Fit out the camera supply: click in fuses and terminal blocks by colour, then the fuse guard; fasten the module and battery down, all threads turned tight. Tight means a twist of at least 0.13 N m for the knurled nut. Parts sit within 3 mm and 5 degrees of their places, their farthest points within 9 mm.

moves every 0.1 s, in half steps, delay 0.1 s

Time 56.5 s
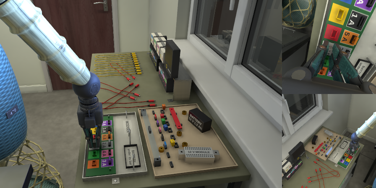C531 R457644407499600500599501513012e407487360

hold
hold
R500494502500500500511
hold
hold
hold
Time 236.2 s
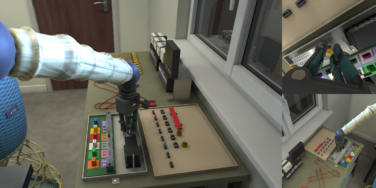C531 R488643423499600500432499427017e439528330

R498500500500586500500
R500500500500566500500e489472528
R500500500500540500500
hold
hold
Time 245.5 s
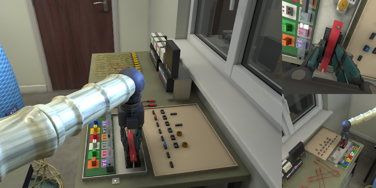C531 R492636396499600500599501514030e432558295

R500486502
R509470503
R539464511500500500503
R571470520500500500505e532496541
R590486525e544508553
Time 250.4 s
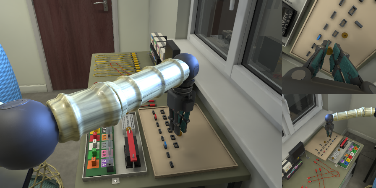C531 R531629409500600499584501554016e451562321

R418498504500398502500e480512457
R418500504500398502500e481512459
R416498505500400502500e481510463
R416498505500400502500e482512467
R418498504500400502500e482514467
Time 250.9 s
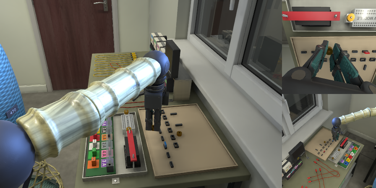C531 R509628411500600500506500600016e445564310

R421500504500404502500e485514472
R436500505500422502500e488510478
R454500504500444502500e494510487
R476500502500470502500
hold
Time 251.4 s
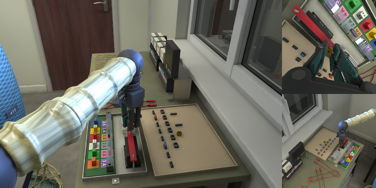C531 R491627412500600500435500576016e441567303

hold
hold
hold
R500506500
R500510500
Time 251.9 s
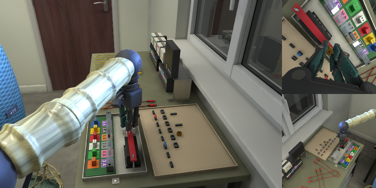C531 R490628412499600500432499573016e441567302

R500512500
R500510502500498500500
R500512502
R500514500
R500514500
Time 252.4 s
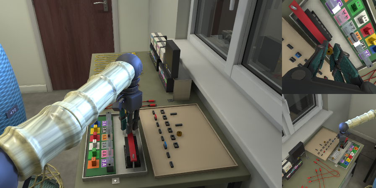C531 R490631412499600500431499572016e441568302

R500512502
hold
R500506502
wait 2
R500504502
R500502500500500500510
R500500500500500500509
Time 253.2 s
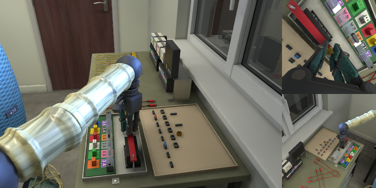C531 R490632411499600500431499572016e441569302

hold
hold
hold
R500504502
R500506502500500500475e502510500
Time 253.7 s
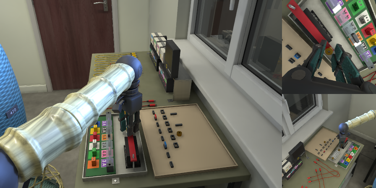C531 R490632411499600500431499572025e441569302

hold
R498502500
hold
hold
R498504500
hold
R498506500
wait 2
R498506500498544500500e500494502
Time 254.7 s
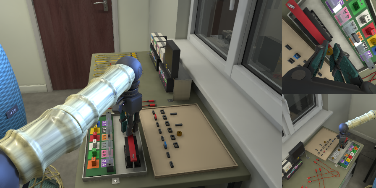C531 R490633412499600500431499572016e441570302

R500506500498588500500
R500506500498604500500e499482504
R500506502498606500500
R500506502498606500500e499482504
R500506502498606500500
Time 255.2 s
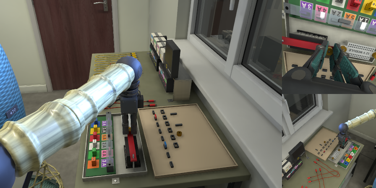C531 R490633412500600500504500600016e441565303

R500506502500608500500e496482503
R500506502500608500500
R500506502500606502500e497480507
R500506502498606502500e499482508
R500506502500608502500e497480507
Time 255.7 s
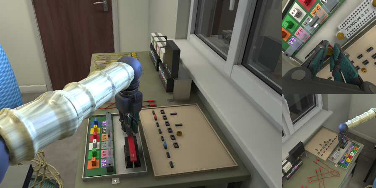C531 R490633411499600500586501551016e439559304

R500506502500608500500e497478509
R500504502498608500500
R500504502500608500500e495472509
R500504502500606500500
R500502502500606500500e496474511
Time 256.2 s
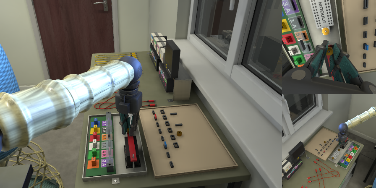C531 R490633411499600500590501456016e438552306

R500502502500608500500
R500502502500608500500e494470513
R501502504498606500500
R501502504500606502500e493466516
R501502504500606500500e493466516
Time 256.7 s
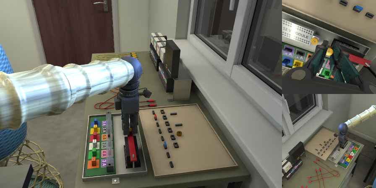C531 R490633411499600500513500401016e436544309

R500502502500608500500e494466521
R500502502500608500500e492462522
R501502504500606500500
R501502504500606500500e490458526
R501502504500608500500e491460528
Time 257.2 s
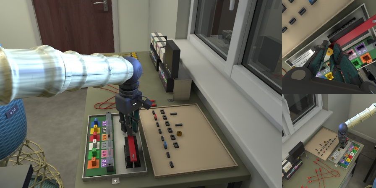C531 R490633411499600500424499435016e434533314

R501502504500610500500e487456533
R501502504500612500500e486452537
R501502504500608500500
R501502504500574500500e491466530
R501502504500530500500
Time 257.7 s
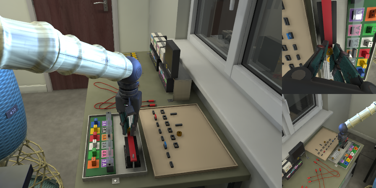C531 R490633411499600500404500527015e430521323

hold
hold
R501502504500500500510
hold
hold
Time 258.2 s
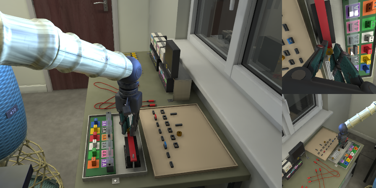C531 R490634412499600499406500533024e430519325

hold
R500498498502484500500
R498498498500442500500e507528472
R498498498500406500500
R500500498500392500500e514550463
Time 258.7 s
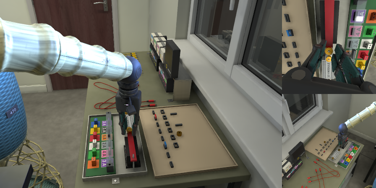C531 R490633412499600500400499505026e430522322

R500500500500390500500e514552465
R500500500500392500500e515548471
R500500500500394500500e514544475
R500500502500394500500e512542478
R500502502500394500500e511542482
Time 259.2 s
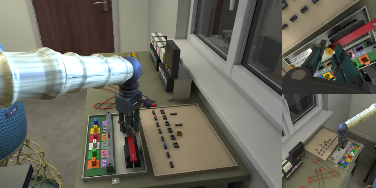C531 R490633411499600500443499418026e434534313

R500500500500396500500e509538482
R500500500500396500500e509536484
R498500502500394500500e510536486
R498502502500394500500
R500500500500394500500e508534488
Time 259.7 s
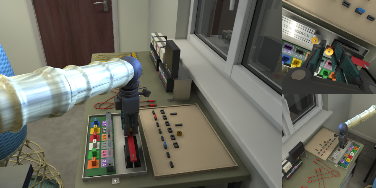C531 R490633412499600500537500407026e436545309

R500498500500394500500
R500502500500396500500e508534490
R500502502500396500500
R500500502500394500500e506530491
R500500500500394500500e506532491
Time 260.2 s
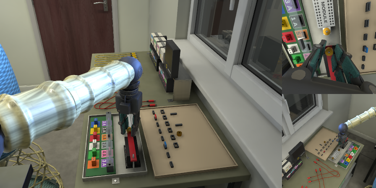C531 R490633412499600500598501480026e438553306

R498500500500394500500e507532493
R500500500500394500500
R500500500500394500500e505524495
R500498500500394500500
R500500500502394500500e503526493
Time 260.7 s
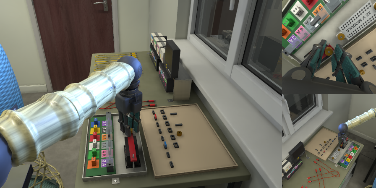C531 R490633412499600499570501571026e440560304

R500500502502394500500e503528491
R498500500500396500500e506526497
R498500500500396500500
R498500502500394500500e504520497
R500500500500394500500e503524495
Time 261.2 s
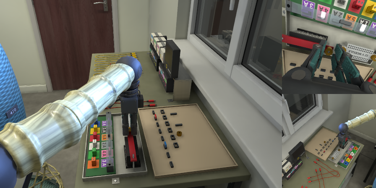C531 R490633412499600500479500598026e441566303

R502500500500406500474
R500498500500444500500e502510500
hold
hold
hold
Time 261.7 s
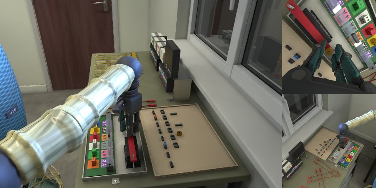C531 R490633412499600500431500573026e441570302

hold
hold
hold
R498500502500508500500
R498500502500546500500e498492498
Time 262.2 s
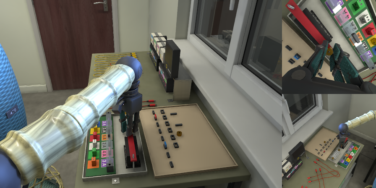C531 R490633411499600500432500573016e441570302

R498500502500584500500e498488502
R498500502500602500500
R498500502500606500500e496478503
R498500502500608500500e496480503
R500500502500606500500e497480505
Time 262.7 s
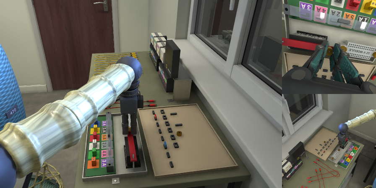C531 R490633411499600500506500600016e441566303

R500500502498606500500e497478505
R500500502498606500500
R500500502498606500500e497474507
R500500502498606500500
R500500502500606500500e497478509
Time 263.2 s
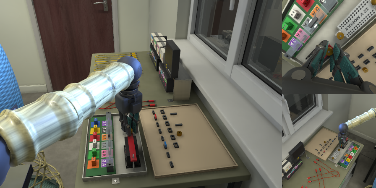C531 R490633412499600500587501549016e440560304

R500500502500606500500
R500500502500606502500e495474509
R498500502498606502500e497478509
R498500500498606502500
R498500500500606502500e494470511
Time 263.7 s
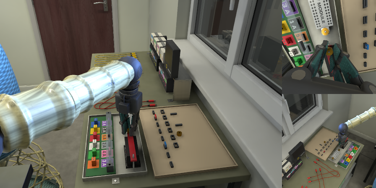C531 R490633412499600500589501454016e438553306

R498500500500606500500e494474509
R498500500500604502500
R498500500500604502500e494468513
R498500500500606502500e494470513
R498500500500606502500e493466516
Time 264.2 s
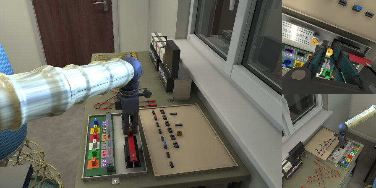C531 R490633411499600500510500401016e436544309

R498500500500606502500e491466518
R498500500500606502500e491464520
R498500500500606502500e490462522
R498500502500606500500e490460524
R498500502498608500500e488458526
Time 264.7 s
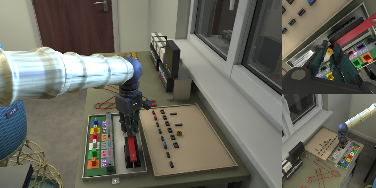C531 R490633411499600500422500437016e434534314

R498500502500608500500
R498500502500610500500e486452533
R498500502498604502500
R498498502500568502500e492470524
R498498502500526500500
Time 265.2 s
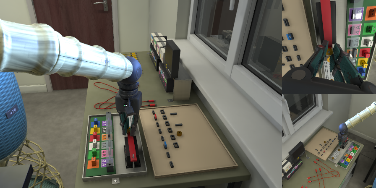C531 R490634411499600500404499529016e430522322

hold
hold
R498498502500498500510
R498498502500498500509
hold
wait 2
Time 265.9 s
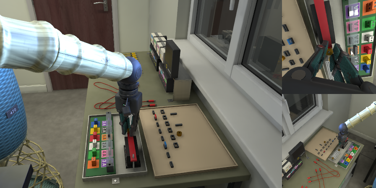C531 R490634411499600500406499534018e430520323

hold
R500500500500494500500
R500500500500460500500e507522484
R500500500500418500500e513542469
R502502500500394500500e516550465
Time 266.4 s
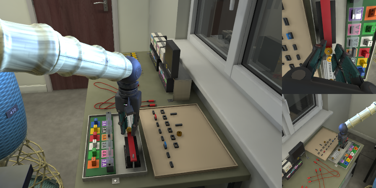C531 R490633411499600500401499513025e430522322

R502502500500390500500e514550467
R500500502500390500500e513546471
R498500500500394500500e512544476
R500500500500394500500e512542478
R500500502500394500500e513542479
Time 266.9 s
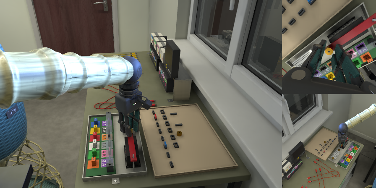C531 R490633411499600500436499423025e434534314

R500500502500394500500
R500500500500396500500e509536484
R498500500500396500500e509540484
R500500500500394500500e510538486
R500500502500394500500
